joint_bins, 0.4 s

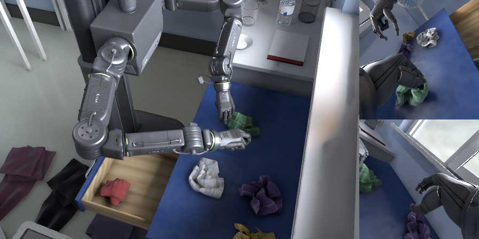R joints 69 81 -78 109 101 -19 -19, 545 -291 261, 39 27 -88, 73 50 47, 36, tips 13 15 104, 20 63 105, 5 64 105, -8 34 55, -18 33 50. L joints 93 13 -110 103 59 -36 46, 447 -128 171, 3 -7 -100, -45 89 -7, 0, tips 13 -32 105, 14 -44 106, 4 -42 105, -11 -39 102, -23 -40 92. Torso joints 563. Base. Camera 606 -992 1217, -23 60 -77, 95 32 -3

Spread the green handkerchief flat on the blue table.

128 128 128 128 128 128 128 113 128 128 128 128 128 128 128 128 128 128 128 128 128 128 128 129 128 129 129 130 126 129 0 128 128 128 128 128 128 128 128 128 128 128 128 128 128 128 128 128 128 128
